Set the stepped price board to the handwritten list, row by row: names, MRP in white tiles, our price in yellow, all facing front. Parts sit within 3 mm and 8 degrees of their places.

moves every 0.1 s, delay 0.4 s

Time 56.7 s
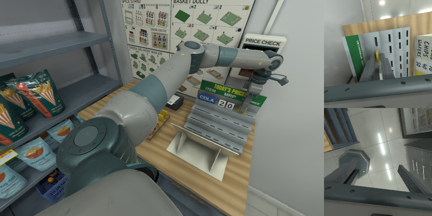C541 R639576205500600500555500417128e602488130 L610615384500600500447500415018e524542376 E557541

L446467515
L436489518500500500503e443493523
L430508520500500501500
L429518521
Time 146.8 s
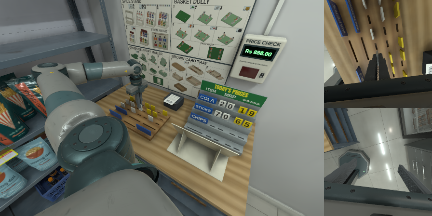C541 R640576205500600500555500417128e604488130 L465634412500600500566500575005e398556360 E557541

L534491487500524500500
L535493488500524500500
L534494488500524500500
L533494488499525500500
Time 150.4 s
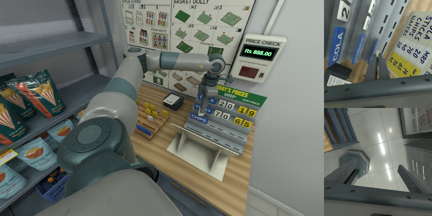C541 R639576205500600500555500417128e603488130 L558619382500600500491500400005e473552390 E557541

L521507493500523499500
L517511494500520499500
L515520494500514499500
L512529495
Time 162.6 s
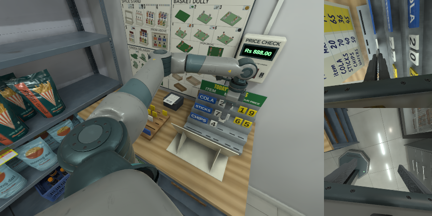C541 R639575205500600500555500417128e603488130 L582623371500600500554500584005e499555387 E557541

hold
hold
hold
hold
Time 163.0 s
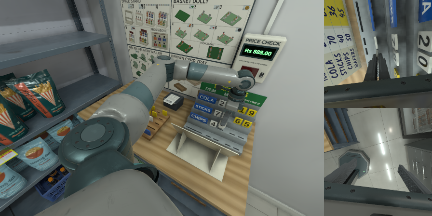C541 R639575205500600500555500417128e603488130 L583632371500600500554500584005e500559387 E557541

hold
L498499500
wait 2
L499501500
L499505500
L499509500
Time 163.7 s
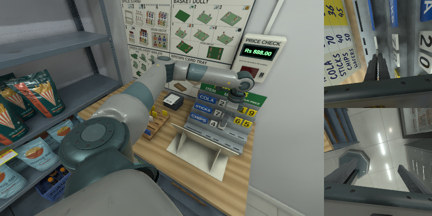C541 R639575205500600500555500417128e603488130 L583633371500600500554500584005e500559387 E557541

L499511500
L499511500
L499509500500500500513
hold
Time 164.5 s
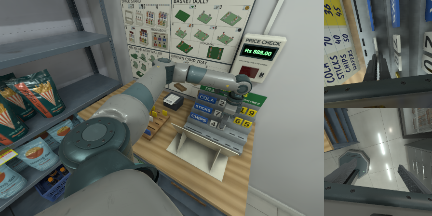C541 R639575205500600500555500417128e603488130 L583637371500600500554500584018e500562387 E557541

L496482501
L485474509
L470472518500500500503e470484508
L454477528
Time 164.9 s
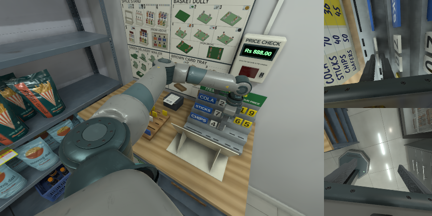C541 R639575205500600500555500417128e603488130 L583637371500600500554500584018e500562387 E557541

L444486535
L438493538
L437497539
L436500539
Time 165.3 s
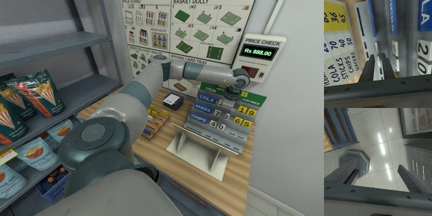C541 R639576205499600500555500417128e602488130 L576630376500600500554500584021e491557389 E557541

L436502538500500500503
L436503538
L435504537
L435506536
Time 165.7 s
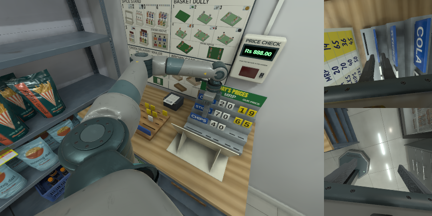C541 R639576205500600500555500417128e603488130 L556628388500600500554500584021e471557390 E557541

L435508535
L435509534
L435510533
L434512533500499500503
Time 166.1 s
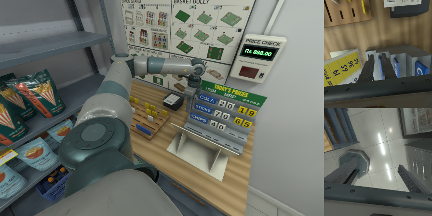C541 R639576205500600500555500417128e603488130 L535630400500600500554500584024e451557388 E557541

L434513532
L434513532
L435514531
L438514529
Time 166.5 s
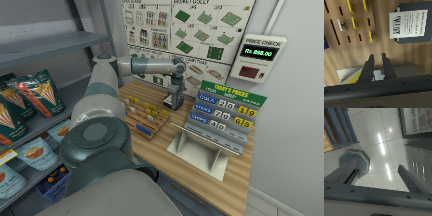C541 R639576205500600500555500417128e603488130 L514633411500600500554500584024e434558383 E557541

L444515526
L458515519
L473513512
L486508506
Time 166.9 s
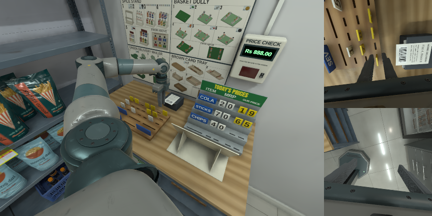C541 R640576205500600500555500417128e604488130 L494638421501600499553500585027e421557378 E557541

L494504502501500501500
hold
hold
hold
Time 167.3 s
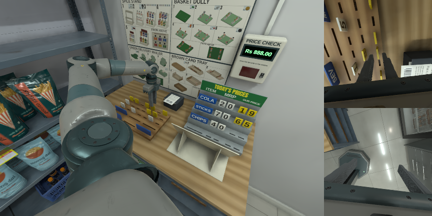C541 R640576205500600500555500417128e604488130 L482643427501600500553500585027e417556375 E557541

hold
hold
L500498498
L501498498
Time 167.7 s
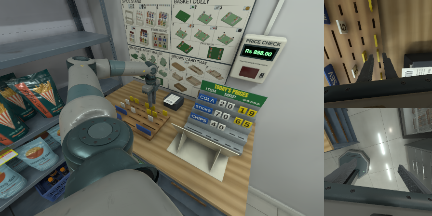C541 R640576205500600500555500417128e604488130 L482644427500600500553500585027e417556375 E557541

hold
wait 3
L500506499
L500514499
L500520499
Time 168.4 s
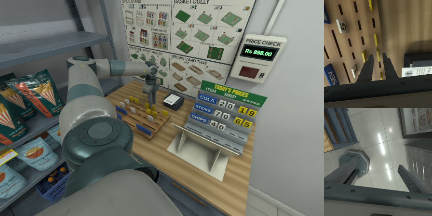C541 R640576205500600500555500417128e604488130 L482643427500600500553500585027e417556375 E557541

L500520499
L499514499500501499500
hold
hold
L499499498500500500473
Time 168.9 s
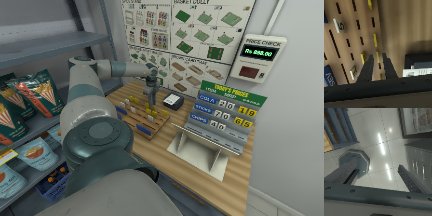C541 R640576205500600500555500417128e604488130 L482648427500600500553500585027e419557376 E557541

hold
hold
hold
L500497499
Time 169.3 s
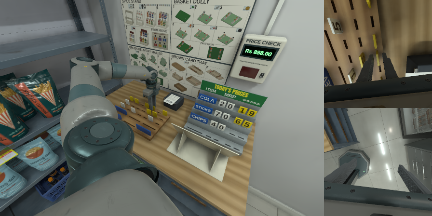C541 R640576205500600500555500417128e604488130 L482651427501600500554500584026e419557376 E557541

L500490499
L500480499
L503466497
L506456495500501500500
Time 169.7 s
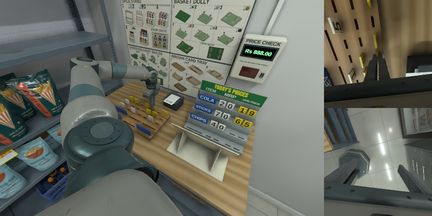C541 R640576205500600500555500417128e604488130 L482651427500600500554500584005e419557376 E557541

L511458493500506500500
L514466491500513500500
L518475490500519500500
L521479488500523500500
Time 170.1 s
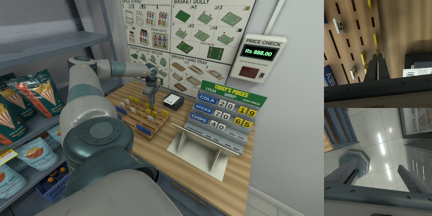C541 R640576205500600500555500417128e604488130 L483642426500600500554500584005e417556375 E557541

L525482487500524500500
L528483485500525500500
L531484483500525500500
L534485481500525500500
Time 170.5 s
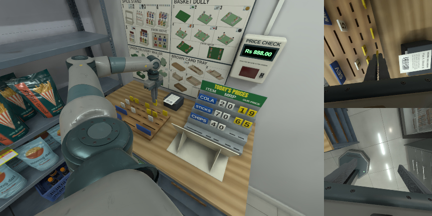C541 R640576205500600500555500417128e604488130 L489633424500600500568500573005e418555376 E557541

L534487481500525500500
Re501501501 L534488482500525500500e523498511
L532489482500525500500
L532489483500526500500
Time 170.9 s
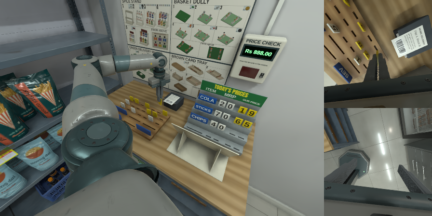C541 R640576205500600500555500417128e604488130 L498628419500600500586500552005e423556379 E557541

L532489482500527500500
L532490482500526500500
L531490482500526500500
L531490482500526499500
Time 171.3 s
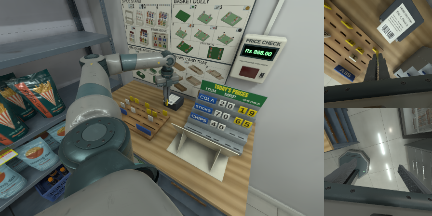C541 R640575205500600500555500417128e603488130 L509624414500600500597500526005e430555382 E557541

L531491482500526499500
L531492482500525499500
L531493482500525500500
L531493482500525500500
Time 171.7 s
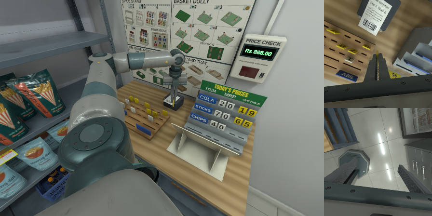C541 R639575205500600500555500417128e603488130 L519622408500600500600500496005e438555385 E557541

L531493481500526500500
L531493481500526500500
L531494480500526500500e532496505
L532494480500525500500
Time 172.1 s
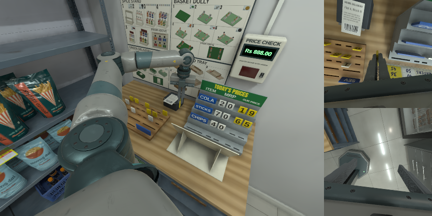C541 R639575205500600500555500417128e603488130 L530619403500600500595500468005e446555387 E557541

L532495479500525500500
L533496479500525499500
L533496479500526499500
L533496479500526499500
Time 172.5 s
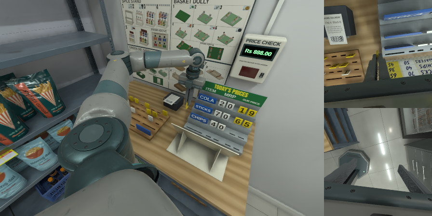C541 R639576205500600500555500417128e603489130 L540618397500600500581500442005e455554389 E557541

L532497478500526500500
L532498478500525500500
Re501500502 L532498478500525500500e537497499
L533498478500525500500
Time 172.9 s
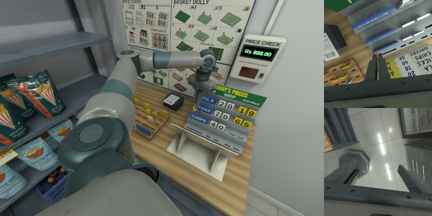C541 R639576205500600500555500417128e603489130 L551617391500600500561500421005e466554390 E557541

L532498478500526499500
L532498478500526499500
L532499478500526499500
L533499477500525500500
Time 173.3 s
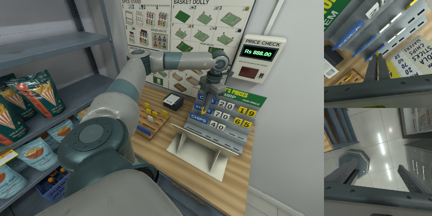C541 R639576205500600500555500417128e603489130 L562617384500600500536500407005e477554390 E557541

L534499477501525500500
L535500476501525500500
L535501476501525499500
L534503476500525499500
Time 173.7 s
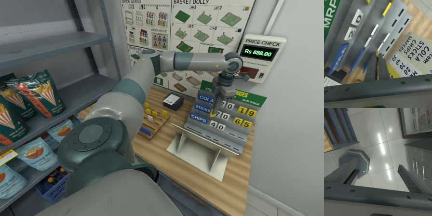C541 R639576205500600500555500417128e603488130 L573617377500600500508500400005e488554389 E557541

L531505478500525499500
L528508480500525500500e532502488
L524511483500525500500
L520514486500523500500
